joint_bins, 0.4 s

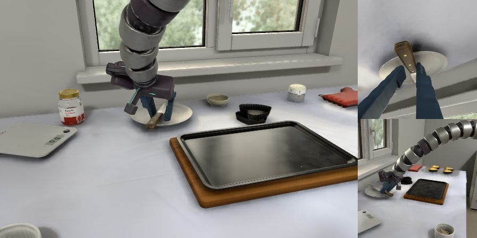R joints -20 29 -13 10 -50 12 91, 748 403 35, 63 2 -78, 9 99 9, 32. Torso joints 241. Camera -72 229 370, 91 11 -39, 12 -99 -1

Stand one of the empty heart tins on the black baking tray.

126 124 129 130 136 128 123 70 128
